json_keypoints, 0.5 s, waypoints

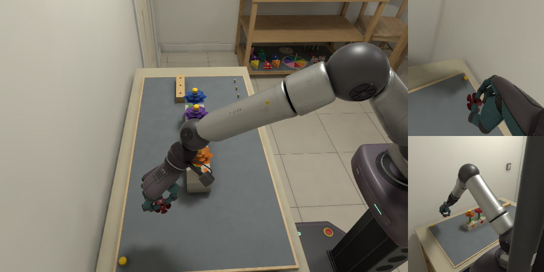R 709 21 144, 1 0 -100, 89 46 1, 5, tips 18 32 107, 18 60 108, 7 44 67, -9 41 59, -21 40 54. Base. Camera 630 415 819, -5 -69 -72, -100 6 2
{"arm": {"points": [707.9, 21.0, 263.5, 697.6, 15.5, 143.4, 720.0, 27.2, 143.6], "thumb": [17.8, 31.9, 106.6], "index": [18.0, 60.0, 108.3], "middle": [6.5, 44.3, 66.8], "ring": [-9.5, 40.9, 59.5], "little": [-21.4, 40.2, 54.3]}, "base": [0.0, 0.0, 0.000]}

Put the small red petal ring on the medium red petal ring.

{"arm": {"points": [669.6, -102.3, 314.8, 660.4, -105.8, 194.8, 678.7, -97.8, 194.9], "thumb": [18.0, 34.5, 105.4], "index": [18.7, 55.8, 106.5], "middle": [6.5, 44.3, 66.7], "ring": [-10.0, 41.5, 58.8], "little": [-21.3, 40.2, 53.8]}, "base": [0.1, -0.4, 0.000]}
